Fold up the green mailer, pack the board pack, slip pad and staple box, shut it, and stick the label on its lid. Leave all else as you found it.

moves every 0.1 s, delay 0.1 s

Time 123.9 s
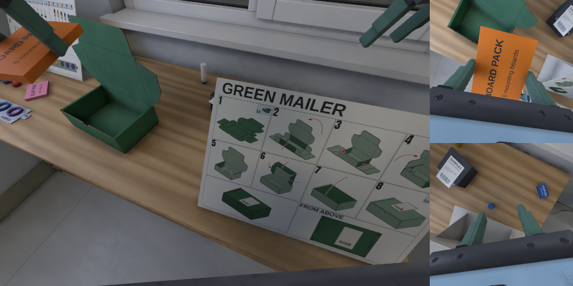C552 R574534335490593537597500526056e628516266 L433531319507593537598500482088e373511255

R547508522497496498500e504506497
R546513522497496498500e502507500
R544518521498496499500e502508501
R540527519498496499500e502511502
R535533516498496498500e502512502
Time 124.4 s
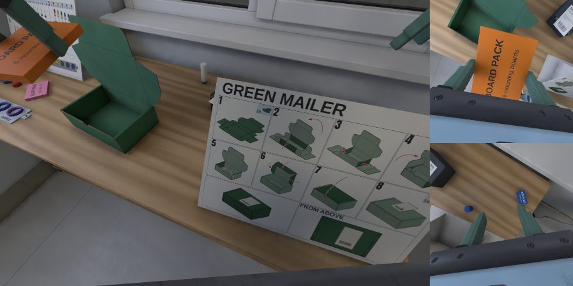C552 R601541348489595531594500534056e631520265 L433531319507593537598500482088e373511255

R528541513497496498500e502514501
R522546509497496499500e503516500
R516550506497496499500e503516500
R512551505498497499500e503516499
R510552504498496499500e502516500
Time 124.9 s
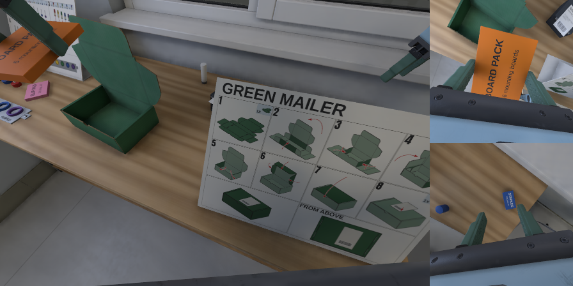C552 R614565353489596524591500541056e632528266 L433531319507593537598500482088e373511255

R509552503498496499500e500516503
R507553503
R504551502
R503542500500500500500
R501529500
